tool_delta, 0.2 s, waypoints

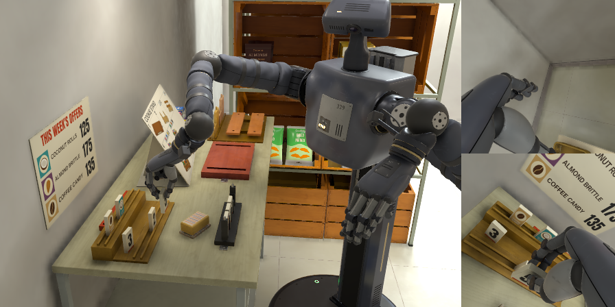R -185 613 1088, 0 100 3, -99 0 12, 7, tips 15 36 123, 24 57 125, 6 58 125, -9 40 59, -21 39 53. L 262 485 748, 0 100 0, 83 0 55, 96, tips 15 12 123, 21 -106 124, 4 -106 125, -13 -107 122, -28 -104 102. Camera 752, 0 41 91, 100 0 0

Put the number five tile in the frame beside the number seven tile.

R467460495501496500493t501511496i499494498m500495498r499501499l500501499 L500500500500500500500
